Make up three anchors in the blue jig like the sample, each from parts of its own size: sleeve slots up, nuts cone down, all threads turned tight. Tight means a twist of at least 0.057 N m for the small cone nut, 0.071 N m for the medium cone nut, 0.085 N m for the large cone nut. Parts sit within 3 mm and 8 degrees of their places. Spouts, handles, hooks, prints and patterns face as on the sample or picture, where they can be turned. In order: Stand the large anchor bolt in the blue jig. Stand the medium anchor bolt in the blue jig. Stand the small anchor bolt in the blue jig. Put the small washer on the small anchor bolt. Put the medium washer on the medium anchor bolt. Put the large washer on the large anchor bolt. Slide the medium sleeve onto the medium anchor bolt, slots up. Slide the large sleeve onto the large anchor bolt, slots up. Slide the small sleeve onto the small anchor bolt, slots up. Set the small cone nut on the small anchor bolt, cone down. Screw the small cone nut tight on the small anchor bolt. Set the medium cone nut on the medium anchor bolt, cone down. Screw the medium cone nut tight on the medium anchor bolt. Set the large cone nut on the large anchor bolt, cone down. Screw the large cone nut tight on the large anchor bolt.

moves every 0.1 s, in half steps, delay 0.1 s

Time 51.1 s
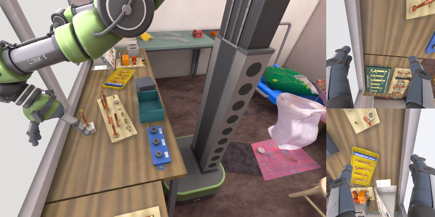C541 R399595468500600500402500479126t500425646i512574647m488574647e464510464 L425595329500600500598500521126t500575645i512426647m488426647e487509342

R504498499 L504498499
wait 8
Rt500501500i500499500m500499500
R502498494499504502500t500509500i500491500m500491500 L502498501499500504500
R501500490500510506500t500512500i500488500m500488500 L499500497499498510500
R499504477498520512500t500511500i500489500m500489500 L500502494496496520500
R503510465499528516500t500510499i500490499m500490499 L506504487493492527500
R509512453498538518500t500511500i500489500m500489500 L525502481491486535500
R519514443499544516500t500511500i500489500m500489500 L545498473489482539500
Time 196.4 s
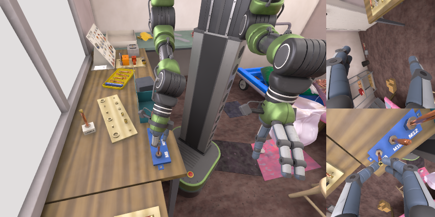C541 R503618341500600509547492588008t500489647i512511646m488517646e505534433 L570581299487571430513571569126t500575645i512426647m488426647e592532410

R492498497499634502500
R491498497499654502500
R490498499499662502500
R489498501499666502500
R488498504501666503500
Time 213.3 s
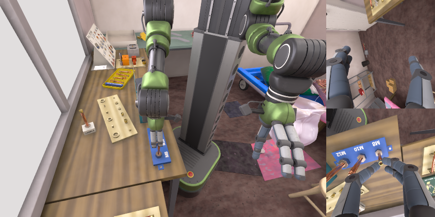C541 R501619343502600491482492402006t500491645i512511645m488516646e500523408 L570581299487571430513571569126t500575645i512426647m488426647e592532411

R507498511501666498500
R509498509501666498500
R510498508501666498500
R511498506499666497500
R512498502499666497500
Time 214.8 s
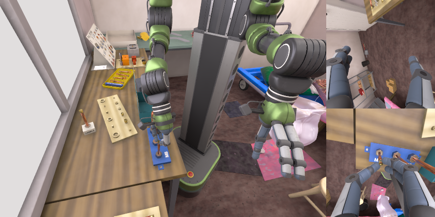C541 R504618342493600504454493588006t500491645i512511645m488516646e502535438 L570581299487571430513571569126t500575645i512426647m488426647e592532410

hold
R501498503500498500500t500499500i500495498
R501498504500492500500i500498499
R501498504500466500500i500501500m500501500
R500498506500434500500t500499500i500503500m500503500
R497498509500396500500t500499500i500503500
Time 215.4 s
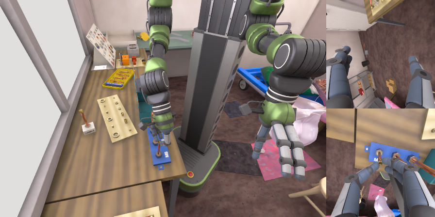C541 R503618343492600504442493581009t500488645i512512645m488517646e502535437 L570581299487570430513571569126t500575645i512426647m488426647e592532410

R497498509500368500500m500499500
R496498507501350498500
R494498504501342498500i500499500
R493498502501338498500
R493496502501338496500m500499500
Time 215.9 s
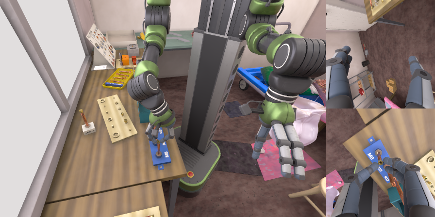C541 R502619344491600496400491501011t500487646i512513645m488516646e499532427 L570581299487571430513571569126t500575645i512426647m488426647e592532410

R493496502501336496500t500498499
R493496502503338497500t500496500i500501501
R494496500503338499500
R494496498503338499500
R497496497503338499500i500501500
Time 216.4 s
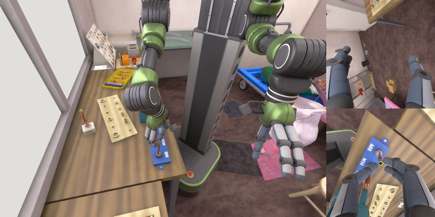C541 R500619343500600491452492413014t500484645i512514646m488516646e499525411 L570581299487571430513571569126t500575645i512426647m488426647e592532411

R497498495502338501500t500499500i500501500
R499498496502338501500i500502501
R502498494502336501500
R502498494502336501500
R504496495501336503500
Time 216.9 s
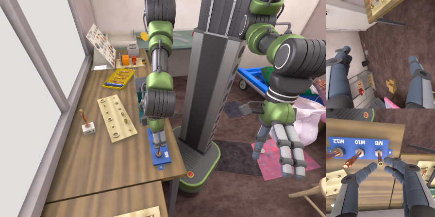C541 R501619341508600495554492416016t500483645i512516647m488516646e504523407 L570581299487571430513571569126t500575645i512426647m488426647e592532411

R505498497501338503500
R507498498501338503500
R506498500501338503500
R506498500499336502500
R507498504499336502500
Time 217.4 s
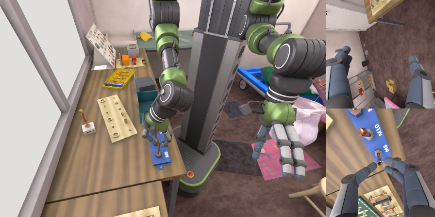C541 R502619340508600505599492508016t500483645i512516647m488516646e507529419 L570581299487571430513571569126t500575645i512426647m488426647e592532411

R507498504497340501500
R506498506497354501500
R504498506497376501500
R501498503495416503500
hold
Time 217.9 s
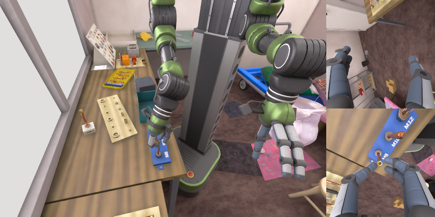C541 R503619341501600509554492584016t500483645i512516647m488516646e505533432 L570581299487570430513571569126t500575645i512426647m488426647e592532410

R499498502497480501500
hold
hold
hold
hold
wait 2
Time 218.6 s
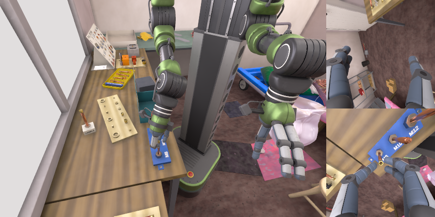C541 R503618341499600508546493588016t500483645i512516647m488516646e505534434 L570581299487571430513571569126t500575645i512426647m488426647e592532410

hold
R501498504
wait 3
Rt500504500i500496500
Ri500493497
hold
Rt500504500i500493497
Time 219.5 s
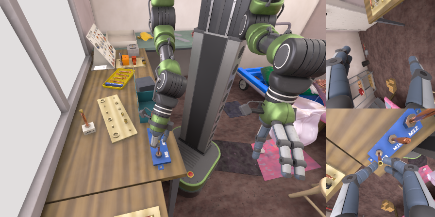C541 R503618341499600508546493588010t500486645i512511645m488516646e505534434 L570581299487571430513571569126t500575645i512426647m488426647e592532410

Ri500494498
Rt500504500i500494498
Rt500505500
hold
Rt500506498
Rt500506497
Rt500504497
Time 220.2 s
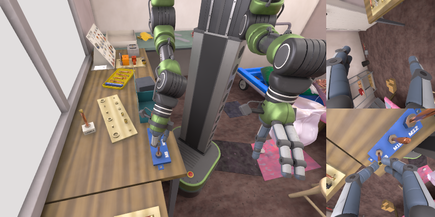C541 R503618341499600508546493588007t500489647i512510645m488516646e505534434 L570581299487571430513571569126t500575645i512426647m488426647e592532410

hold
hold
hold
R498500499500532500500
R497500497501566498500
R495500496501606498500
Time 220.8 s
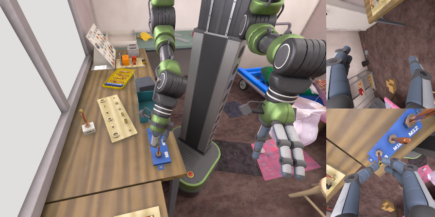C541 R503618341500600508552493585007t500489645i512510645m488516646e505533432 L570581299487571430513571569126t500575645i512426647m488426647e592532410

R492500497500634500500
R490500499499652502500
R489498501499662502500
R491498503501664503500
R489498507501666503500
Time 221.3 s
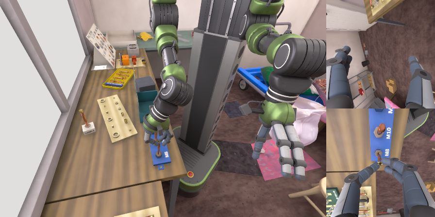C541 R502619341508600505599491512007t500489645i512510645m488516646e507529418 L570581299487571430513571569126t500575645i512426647m488426647e592532410

R491498509503666503500
R492498512503666503500
R494498513504666501500
R496498513502666501500
R498498512502666501500
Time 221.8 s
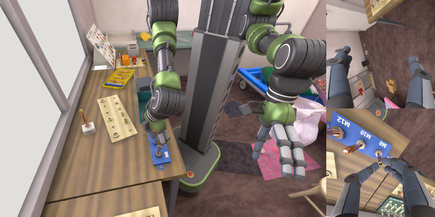C541 R501619341508600496555492417007t500489645i512510645m488516646e504522406 L570581299487571430513571569126t500575645i512426647m488426647e592532411

R500498513502666501500
R502498513503666499500
R504500512503666499500
R507500511501666498500
R509498509501666498500
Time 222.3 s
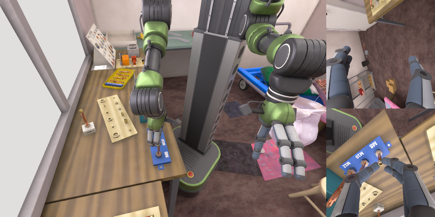C541 R501619343499600491451492413007t500489645i512510645m488516646e499526412 L570581299487571430513571569126t500575645i512426647m488426647e592532411

R510498508501666498500
R511498506501666498500
R511500504501666498500
R512500502499666497500
R511500499499664497500
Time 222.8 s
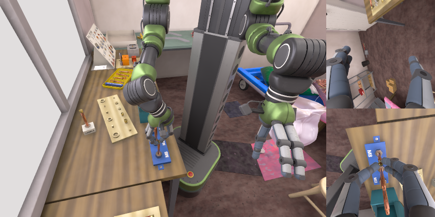C541 R502619343491600497400492504007t500489645i512510645m488516646e499532428 L570580299487570430513571569126t500575645i512426647m488426647e592532411

R509498497497658497500
R508498494496638499500
R506498494496610499500
R506498496496572499500
R503498497
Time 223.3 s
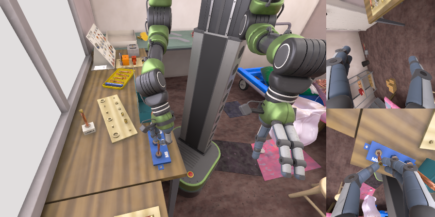C541 R503619343493600505444492583007t500489645i512510645m488516646e502535437 L570581299487571430513571569126t500575645i512426647m488426647e592532410

hold
hold
hold
hold
Rt500500501i500496498
R501500504501492503500t500500501i500498499
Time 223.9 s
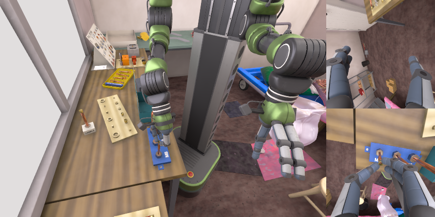C541 R504619342494600504454493588007t500489645i512510645m488516646e502535437 L570581299487571430513571569126t500575645i512426647m488426647e592532410

R500500506501466503500t500499500i500501500m500501500
R499500508501434503500t500499499i500503500m500503500
R497500509500396500500t500498499m500502500
R495500509501368498500i500502500m500499500
R496498507501350498500
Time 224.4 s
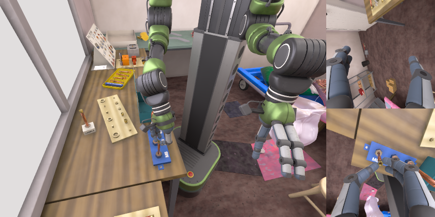C541 R503619344491600503426491567011t500487645i512512645m488517646e501534434 L570581299487570430513571569126t500575645i512426647m488426647e592532410

R494496504499342497500t500497500i500501501
R495496503499338496500i500502501
R493496502501338496500i500502501
R494496500503336497500i500502501
R494496500503338499500m500501500
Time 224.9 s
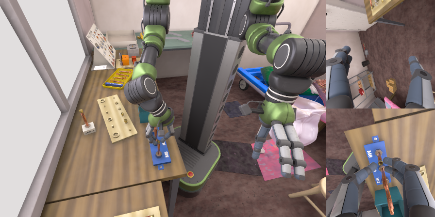C541 R501619344493600493405491470015t500484645i512514646m488515646e498529420 L570581299487571430513571569126t500575645i512426647m488426647e592532411

R494496498503338499500
R494498498503338499500
R495498496504338499500
R497498497504336499500
R499496496504336501500
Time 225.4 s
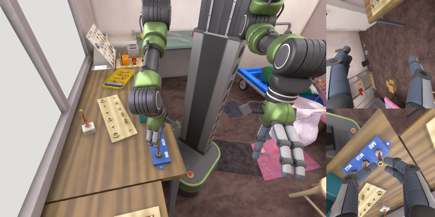C541 R500619343502600491482492402016t500483645i512515646m488516646e501523406 L570581299487571430513571569126t500575645i512426647m488426647e592532411

R501496496502336501500
R502496494502338501500
R503498497502338501500
R504498495501338503500
R506498500501338503500
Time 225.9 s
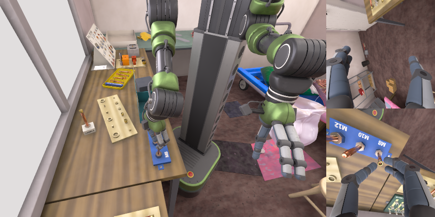C541 R501619341509600498578492438016t500483645i512515646m488516646e506524410 L570581299487571430513571569126t500575645i512426647m488426647e592532411

R506498500501338503500
R508498501501338503500
R508498503499336502500
R507498504499340502500
R506498506497354501500
